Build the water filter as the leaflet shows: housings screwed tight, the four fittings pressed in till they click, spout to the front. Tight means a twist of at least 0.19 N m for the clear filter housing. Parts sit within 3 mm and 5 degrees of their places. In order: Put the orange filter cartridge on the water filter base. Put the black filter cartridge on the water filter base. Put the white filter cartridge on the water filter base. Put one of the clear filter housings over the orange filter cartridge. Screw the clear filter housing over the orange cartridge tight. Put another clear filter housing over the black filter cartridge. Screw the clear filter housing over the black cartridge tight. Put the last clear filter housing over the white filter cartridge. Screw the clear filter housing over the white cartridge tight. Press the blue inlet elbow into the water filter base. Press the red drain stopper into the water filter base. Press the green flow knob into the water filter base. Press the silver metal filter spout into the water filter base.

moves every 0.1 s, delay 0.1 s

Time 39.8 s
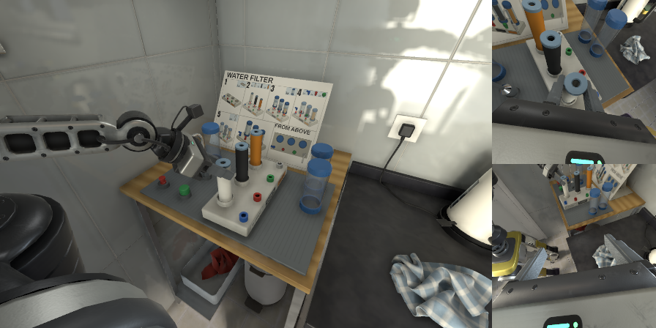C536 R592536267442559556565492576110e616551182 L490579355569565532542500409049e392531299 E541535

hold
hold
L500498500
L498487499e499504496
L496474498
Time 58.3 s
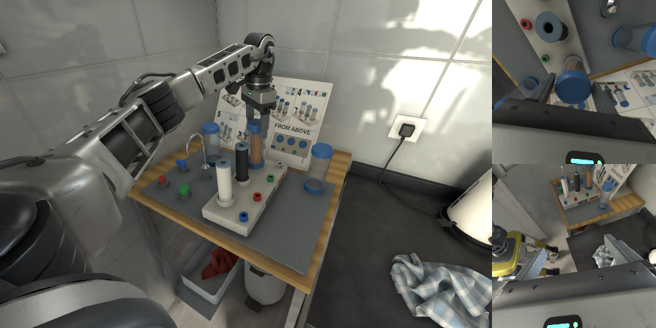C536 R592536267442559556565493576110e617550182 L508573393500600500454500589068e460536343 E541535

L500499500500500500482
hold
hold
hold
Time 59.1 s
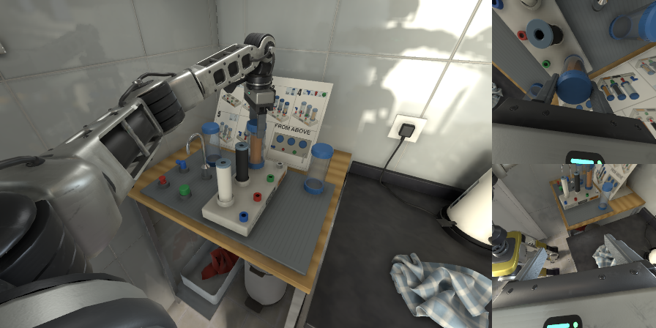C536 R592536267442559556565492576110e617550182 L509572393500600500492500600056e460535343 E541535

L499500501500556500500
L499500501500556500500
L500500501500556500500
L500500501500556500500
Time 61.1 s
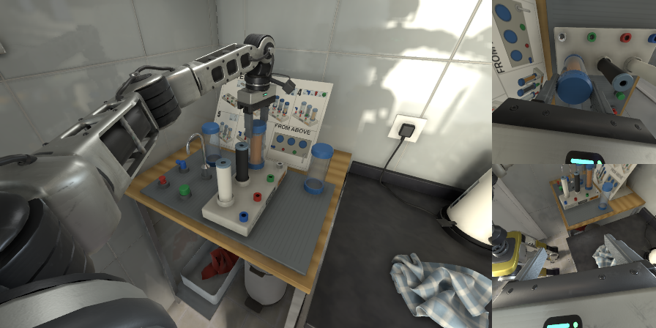C536 R592536267442559556565492576110e617550182 L508573393500600500421500438056e459533343 E541535

L501500500500556500500
L500500500500556500500
L500500500500556500500
L500500500500556500500
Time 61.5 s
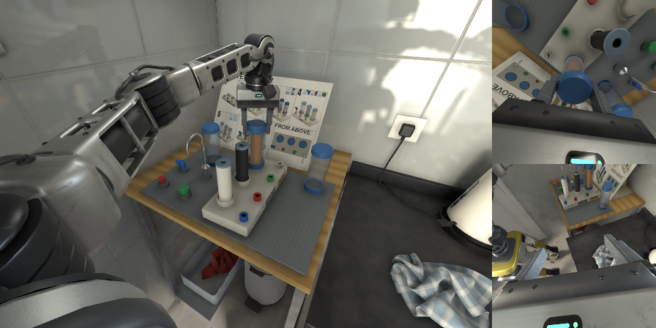C536 R592536267442559556565493576110e616550182 L508573393500600500401500517056e459532343 E541535

L500500500500547500500
L500500500500526500500
hold
hold
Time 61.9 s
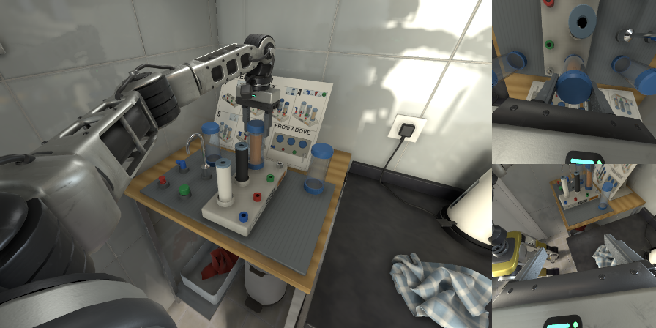C536 R592536267442559556565493576110e616550182 L508573393500600500418500557056e459532343 E541535

L500500500500500500512
hold
L500500500500498500500
L500500500500481500500
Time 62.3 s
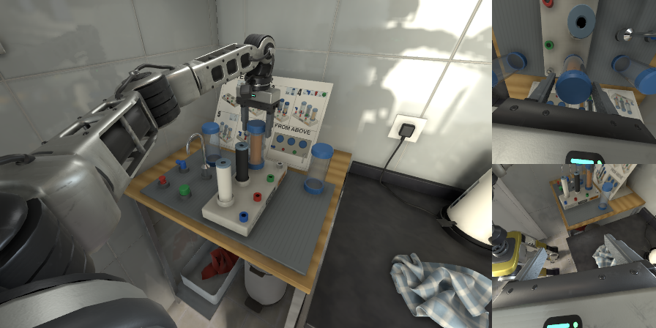C536 R592536267442559556565493576110e617550182 L508573393500600500417500556068e459532343 E541535

L500500500500459500500
L500500500500448500500
L500500500500445500500
L500500500500445500500
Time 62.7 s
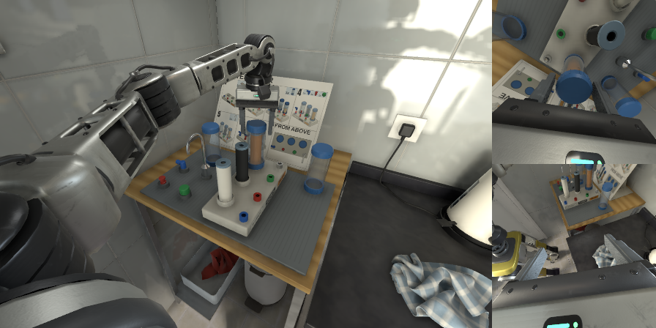C536 R592536267442559556565493576110e617550182 L508573393500600500400500490068e459533343 E541535

L500500500500445500500
L500500500500445500500
L500500500500444500500
L500500500500444500500
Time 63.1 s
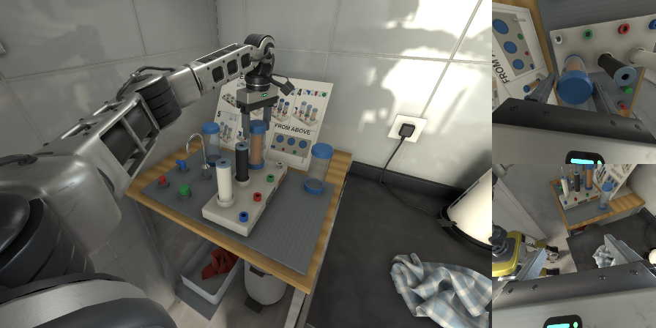C536 R592536267442559556565493576110e617550182 L508573393500600500440500420068e459533343 E541535

L500500500501445500500
L500500500501445500500
L500500500500445500500e499499499
L500500500500445500500
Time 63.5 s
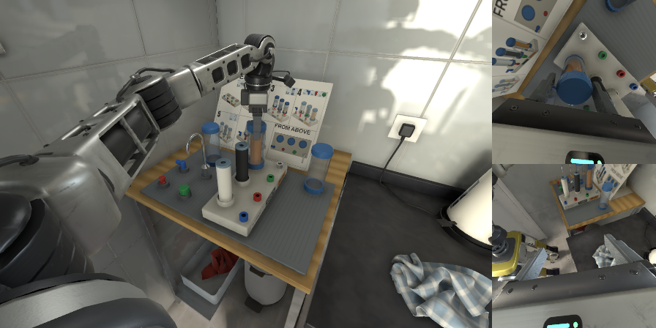C536 R592536267442559556565493576110e617550182 L508573393499600500518500402068e459533343 E541535

L500500500500445500500
L500500500500445499500
L500500500500445499500
L500500500500444500500
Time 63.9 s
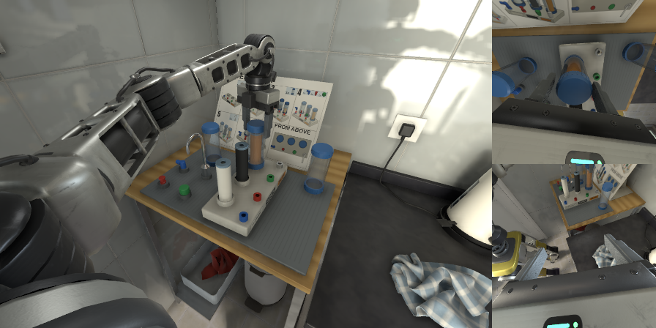C536 R592536267442559556565493576110e617550182 L508573393500600500585500447068e459534343 E541535

L500500500500444501500
L500500500500445500500
L500500500500445500500
L500500500500445500500
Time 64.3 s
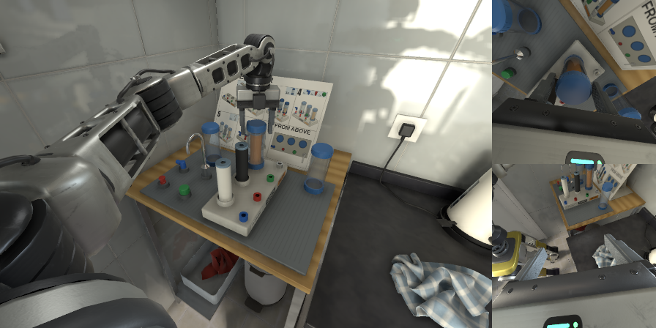C536 R592536267442559556565493576110e617550182 L508573393500600500593500537068e459534343 E541535

L501500500500445500500
L500500500500445500500
L499500500500445500500
L499500500500444500500
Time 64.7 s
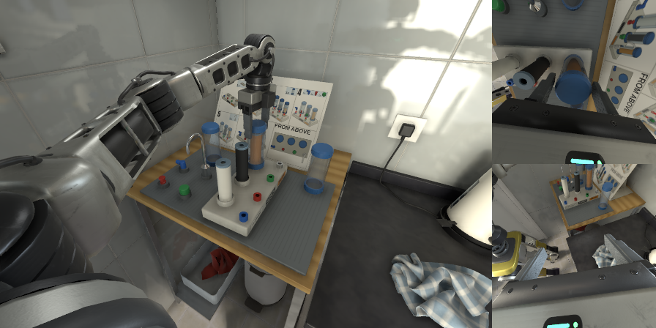C536 R592536267442559556565493576110e617550182 L509573393500600500546500589068e460535343 E541535

L500500500500444500500
L501500500500445500500
L500500500500447500500
L500500500500463500500
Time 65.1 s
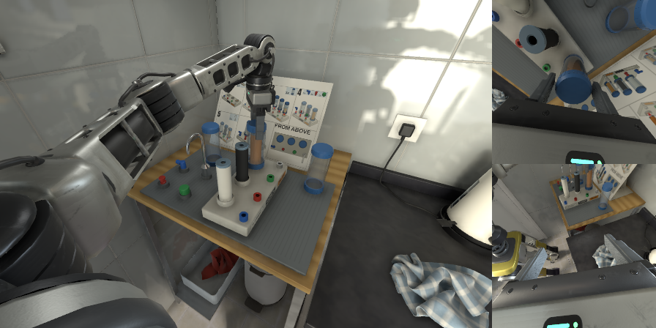C536 R592536267442559556565493576110e617550182 L508573393500600500459500591068e460536343 E541535

L500500500500485500500
hold
L500500500500500500482
hold
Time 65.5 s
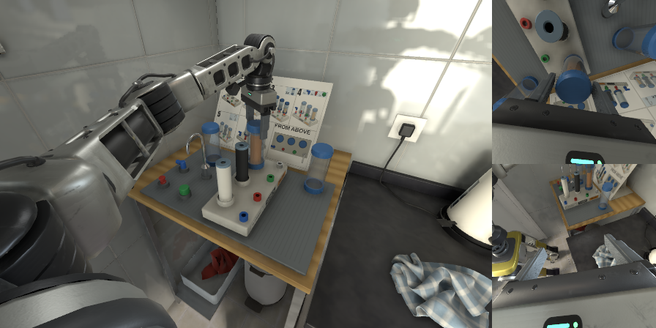C536 R592536267442559556565493576110e617550182 L509573393500600500454500589067e460536343 E541535

hold
hold
L500500501500502500500
L499500501500519500500
L499500500500540500500
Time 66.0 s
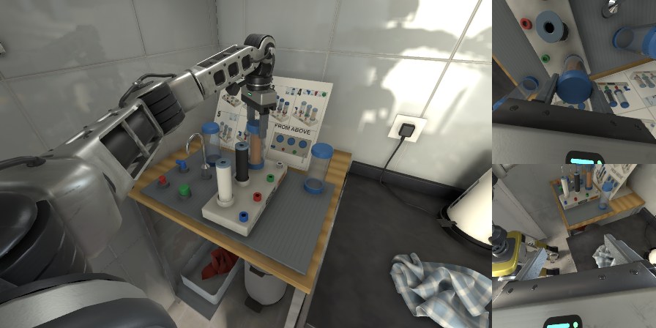C536 R592536267442559556565492576110e617550182 L509573393500600500457500591056e460536343 E541535

L499500501500552500500
L500500501500555500500
L499500501500555500500
L499500501500556500500
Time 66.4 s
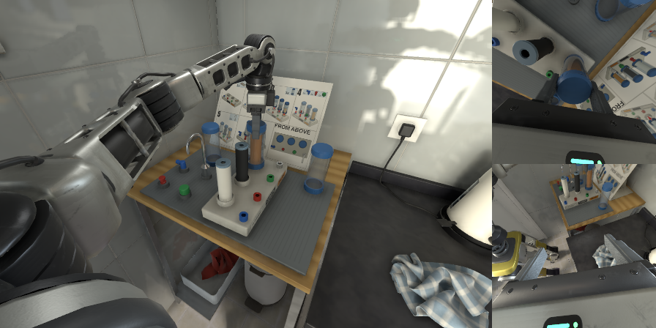C536 R592536267442559556565492576110e617550182 L509573393500600500532500595056e459535343 E541535

L499500501500556500500
L499500501500555500500
L500500501500555500500
L500500502500555501500
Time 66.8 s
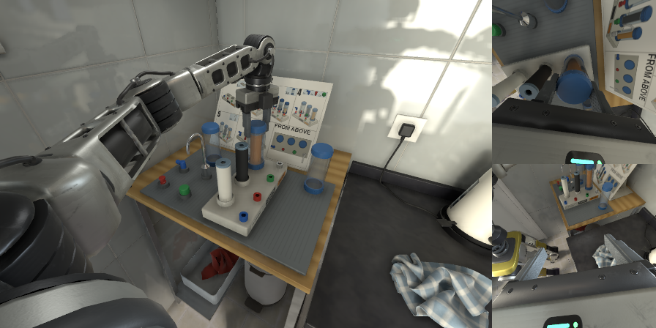C536 R592536267442559556565492576110e616550182 L508573393500600500591500541056e459535343 E541535

L500500502500555501500
L500500502500556501500
L500500502500556501500
L500500502500555501500
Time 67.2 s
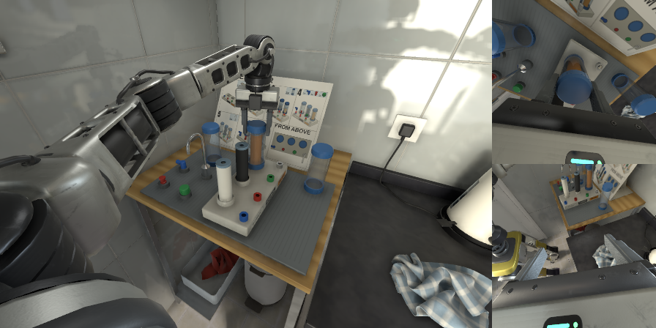C536 R592536267442559556565492576110e617550182 L508573393500600500592500460056e459534343 E541535

L500500502501555500500
L501500502501556500500
L501500501501556500500
L501500501501555500500
